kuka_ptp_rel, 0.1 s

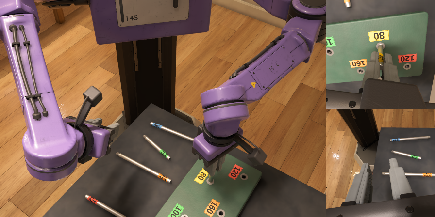R joints 129 9 15 67 58 -131 86, 485 -159 177, -66 37 -65, 50 87 -1, 30. L joints 94 21 86 76 -50 -109 -63, 563 62 83, -1 0 -100, -46 89 0, 9. Torso joints 660. Camera 964 -117 778, -64 11 -76, 17 98 -1

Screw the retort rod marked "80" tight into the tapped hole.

R: PTP_REL {A1 -0.05, A2 -0.02, A3 -0.06, A4 0.09, A5 -0.15, A6 0.24, A7 -0.24}
L: PTP_REL {A1 -2.17, A2 0.16, A3 2.91, A4 0.31, A5 -1.45, A6 -2.02, A7 -11.77}
L: GRIP(0.0)
SET_torso({t1 1.2})
